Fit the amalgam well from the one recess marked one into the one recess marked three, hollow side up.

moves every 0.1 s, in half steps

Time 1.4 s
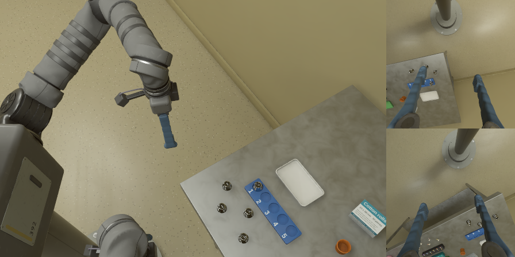C558 R452741291500600500487500599124e431686211 L465719381500600500486500599124e426673452

hold
L508504498500500498500
L522510493500500496500
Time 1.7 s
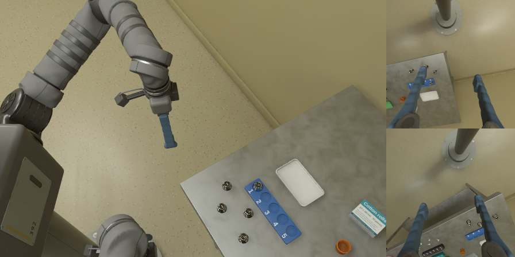C558 R452741291500600500487500599124e431686211 L465719381500600500486500599124e426673452

L546520486502500492500
L571532479502500488500
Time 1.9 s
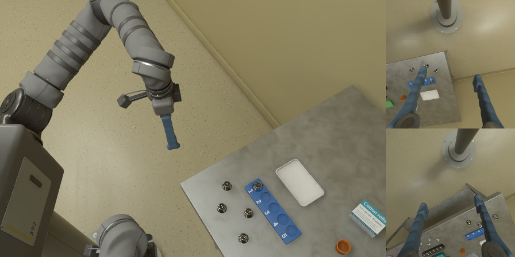C558 R452741291500600500487500599124e431686211 L468720380502600500486500599124e427673452

L595542472503500484500
L613550468503500480500
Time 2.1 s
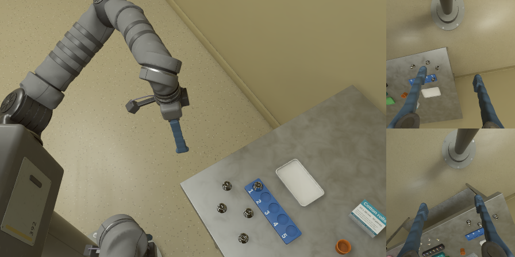C558 R452741291500600500487500599124e431686211 L474723378505600501486500599124e430674449

L623556463503500478500
L627560461503500476460
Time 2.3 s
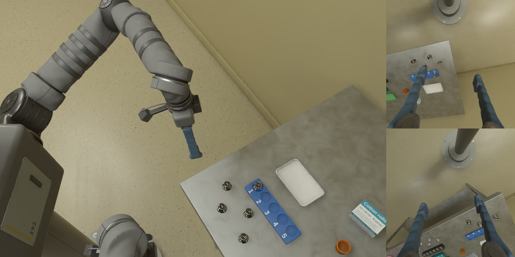C558 R452741291500600500487500599124e431686211 L484727376510599502486500599124e434675445

L627564461503500476460
L627568463503500474460
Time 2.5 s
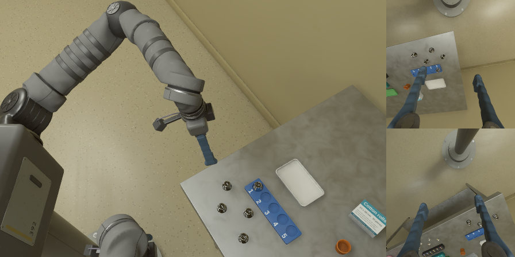C558 R452741291500600500487500599124e431686211 L494732373516599503486499599124e439677441

L623574463503500474500
L621580465503500474500
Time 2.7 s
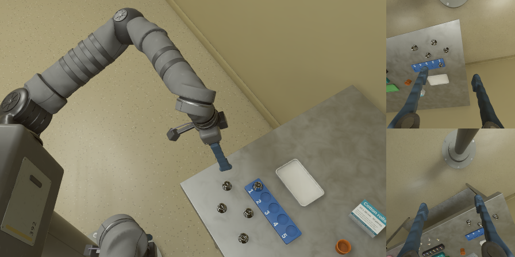C558 R452741291500600500487500599124e431686211 L504738370522597504486499599105e443680436

L613588468503500474460
L607596470501502474460
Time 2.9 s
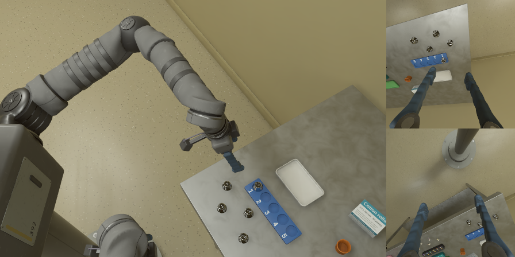C558 R452741291500600500487500599124e431686211 L513744367528596505486499599068e446684432

L595606472501502474474
L585614475501502474500
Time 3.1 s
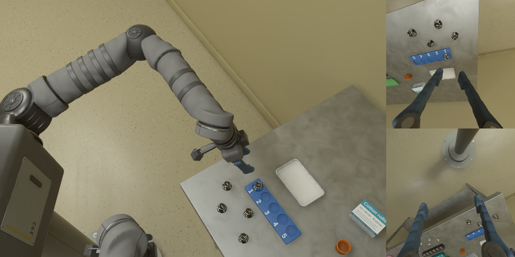C558 R452741291500600500487500599124e431686211 L521752365534594505486500599042e449689429

L567618479503500474500e521582475
L550618486503500476500
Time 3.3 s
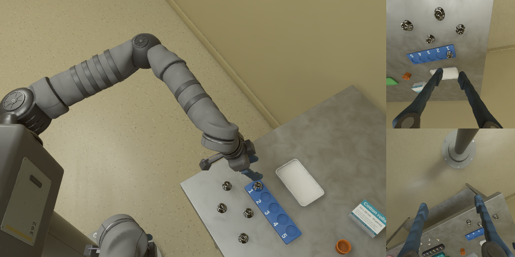C558 R452741291500600500487500599124e431686211 L527761363540591506486500599042e451695426

L532604491501500480500
L518584495501500484500
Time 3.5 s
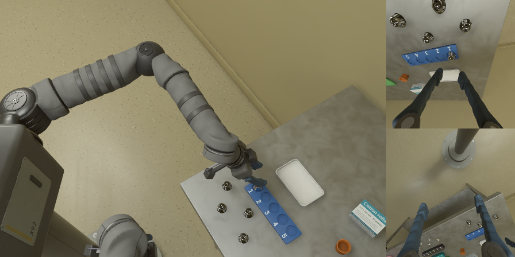C558 R452741291500600500487500599124e431686211 L530770362545589507486499599042e452701425

L508556498
hold
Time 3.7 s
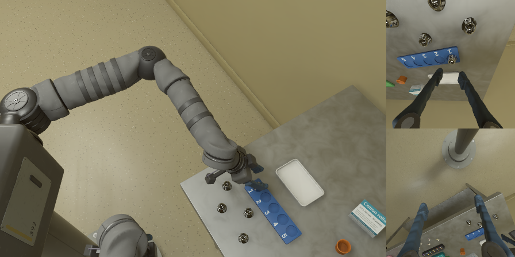C558 R452741291500600500487500599124e431686211 L531776362548587507486500599042e453704425

L500514500
L500504500500502498500
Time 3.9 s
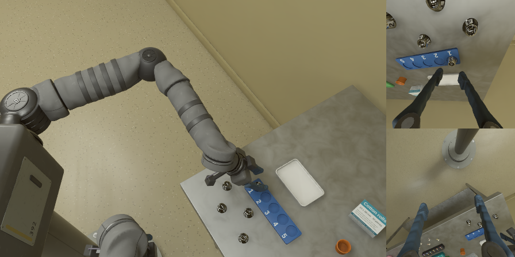C558 R452741291500600500487500599124e431686211 L531777362549587507486500599042e453705425

hold
hold
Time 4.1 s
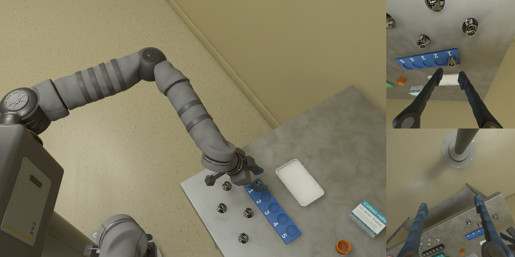C558 R452741291500600500487500599124e431686211 L531777362549587507486500599042e452705425

L500502500
L500516500
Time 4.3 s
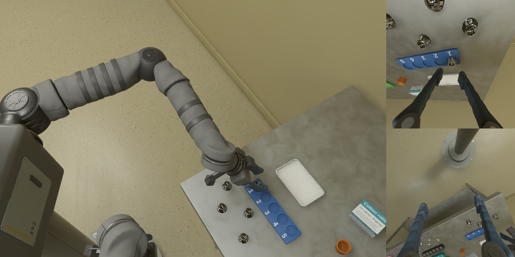C558 R452741291500600500487500599124e431686211 L531777362550587507487500599042e452705425

L500530498
L500542498
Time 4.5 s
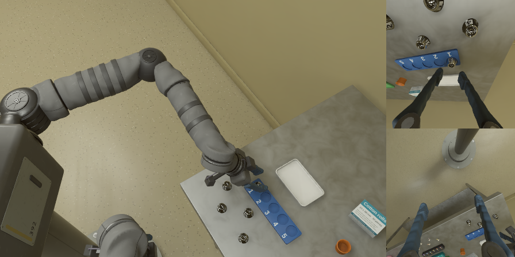C558 R452741291500600500487500599124e431686211 L531779362550587507487500599042e452706425

L500546498
L500540500
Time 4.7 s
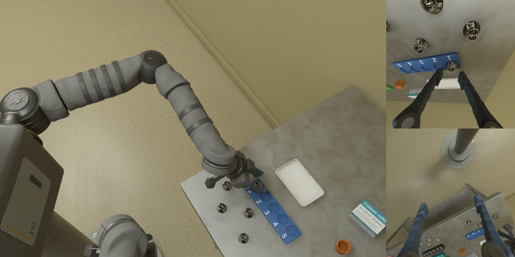C558 R452741291500600500487500599124e431686211 L531783361549587507487500599042e453708424

L502532500
L500520500
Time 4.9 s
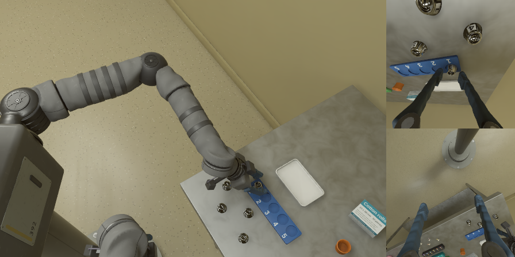C558 R452741291500600500487500599124e431686211 L531786362549587507487500599042e453710424

hold
hold
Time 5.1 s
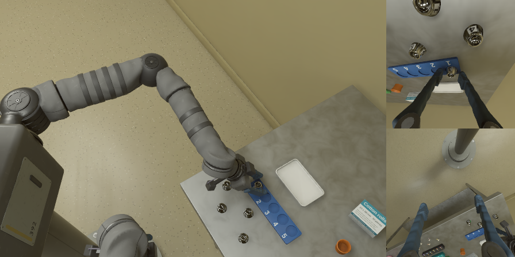C558 R452741291500600500487500599124e431686211 L531787362549587507487500599042e453710424

L500500500500500500471
hold
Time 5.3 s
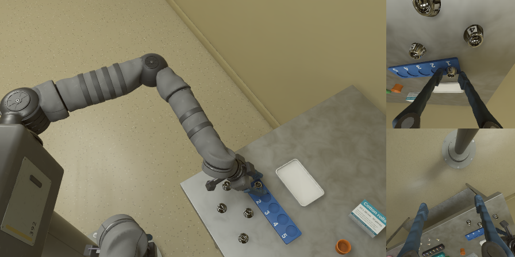C558 R452741291500600500487500599124e431686211 L531787361550587507487500599042e453710424

hold
hold
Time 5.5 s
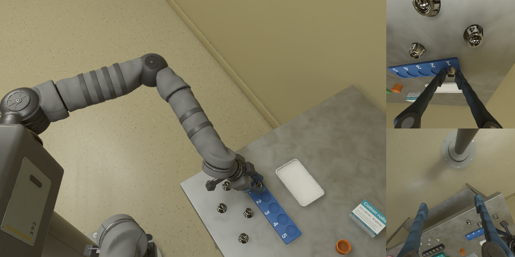C558 R452741291500600500487500599124e431686211 L531787362549587507487500599024e453710424

hold
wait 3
L500488500
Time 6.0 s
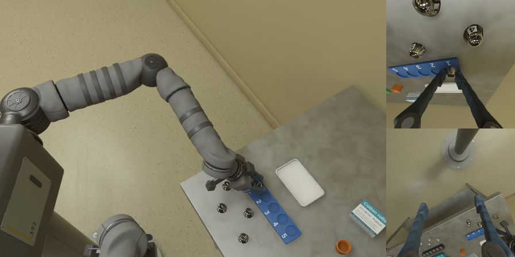C558 R452741291500600500487500599124e431686211 L531787362549587507486500599024e453710424

L502478496
L511468482
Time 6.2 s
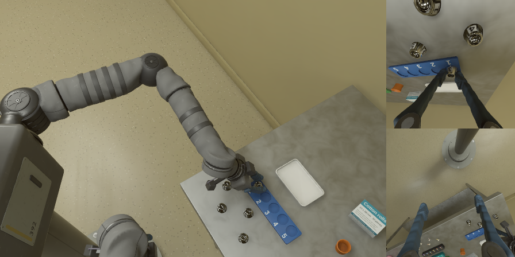C558 R452741291500600500487500599124e431686211 L531786361550587507487500599024e453710424

L523468463
L540474432
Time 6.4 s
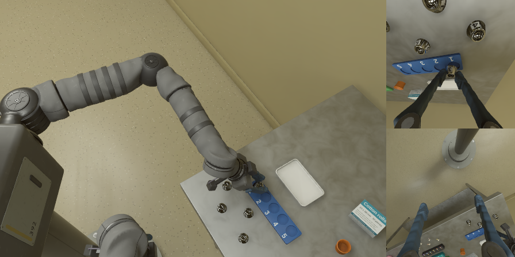C558 R452741291500600500487500599124e431686211 L532783359549587507487500599024e454708422

L551482412
L553492410
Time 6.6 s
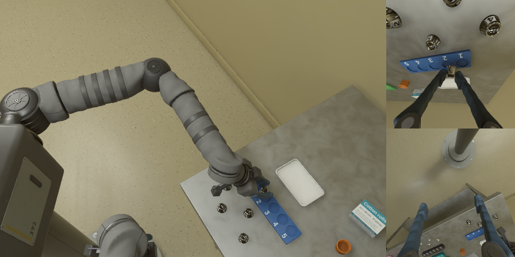C558 R452741291500600500487500599124e431686211 L536782353549587507486500599024e456708415

L545502422
L530512449
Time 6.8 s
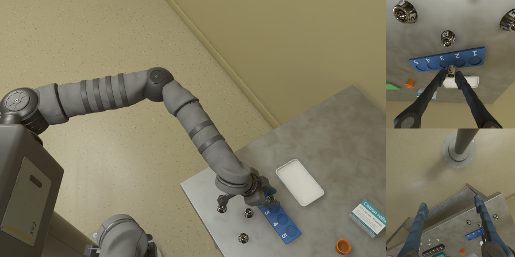C558 R452741291500600500487500599124e431686211 L540781346549587507486499599024e458708407

L515516473
L506514490
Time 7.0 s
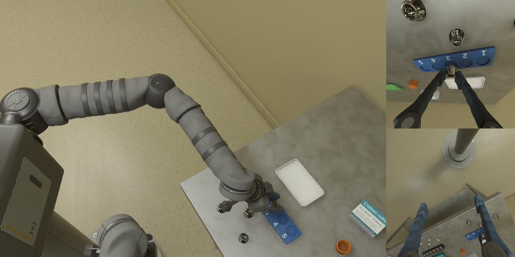C558 R452741291500600500487500599124e431686211 L542783343549587507486500599024e459709403

hold
hold
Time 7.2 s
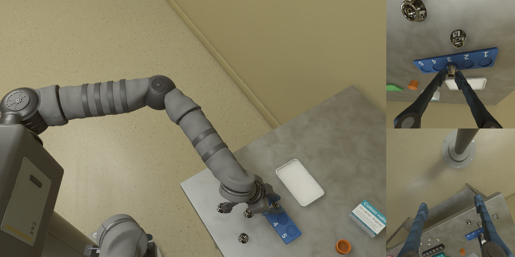C558 R452741291500600500487500599124e431686211 L542784343549587507486500599024e459710403

hold
hold
L500504500
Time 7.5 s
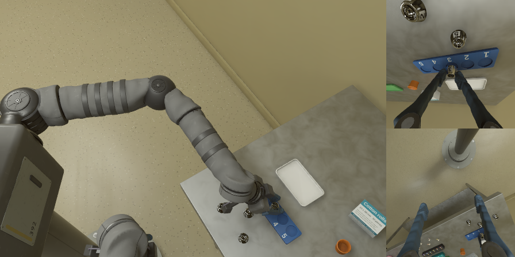C558 R452741291500600500487500599124e431686211 L542784343549587507487500599024e459710403

L498510502
L498514502
